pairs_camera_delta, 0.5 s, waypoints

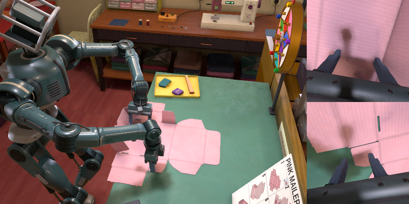R 3 261 1238, 5 76 65, 19 -65 74, 50. L -66 118 1463, -3 90 43, -98 -12 17, 81. Base. Camera 1848, -1 -80 -60

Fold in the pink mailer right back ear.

R: position x=+18 y=+22 z=+14 rotation rx=+0.3 ry=-0.8 rz=+0.7 | L: position x=+2 y=+16 z=+12 rotation rx=-0.1 ry=+0.4 rz=-0.3 grip=-1 | base forward=+0 left=+0 turn_left=+0.0
